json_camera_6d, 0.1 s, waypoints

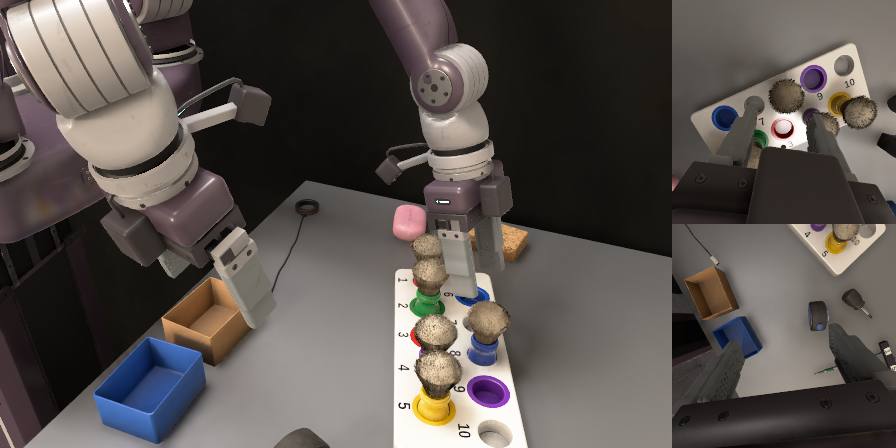R -103 49 494, 20 67 72, 77 34 -53, 94. L 165 56 672, 22 92 34, -63 40 -67, 57. Camera 545, 0 -85 -53
{"right": {"position": [-0.103, 0.049, 0.494], "rotation": [0.603, -0.658, 0.452, 0.774, 0.343, -0.532], "gripper": 0.094}, "left": {"position": [0.165, 0.056, 0.672], "rotation": [0.746, 0.068, -0.663, -0.630, 0.396, -0.668], "gripper": 0.057}}

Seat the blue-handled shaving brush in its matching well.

{"right": {"position": [-0.103, 0.049, 0.494], "rotation": [0.602, -0.658, 0.452, 0.774, 0.343, -0.532], "gripper": 0.094}, "left": {"position": [0.172, 0.064, 0.663], "rotation": [0.784, 0.073, -0.617, -0.583, 0.428, -0.690], "gripper": 0.057}}
